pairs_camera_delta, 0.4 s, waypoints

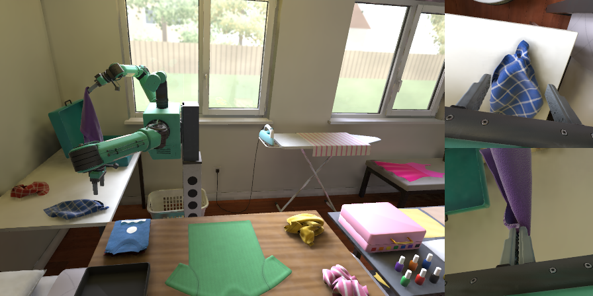R -833 -370 1541, -83 54 10, 13 37 -92, 2. L -695 227 1375, -14 92 36, 9 37 -92, 83. Base. Camera 1646, 4 -93 -37

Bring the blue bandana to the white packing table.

R: position x=+0 y=+0 z=+0 rotation rx=+0.0 ry=+0.1 rz=+0.1 grip=-2 | L: position x=-20 y=-63 z=-29 rotation rx=-0.5 ry=+11.8 rz=+6.9 grip=+13 | base forward=+0 left=+0 turn_left=+0.0
